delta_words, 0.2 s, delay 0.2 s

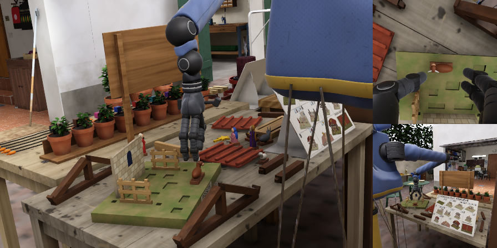R -4 421 1254, 0 100 -2, -30 -2 -95, 74, tips 0 -28 176, 15 68 178, -15 68 178. Base. Camera 554, -2 26 96, 100 9 0

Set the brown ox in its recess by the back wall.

R left 1 down 44 near 1 tipaway 0t500501500i500500499m500500500 B500500500
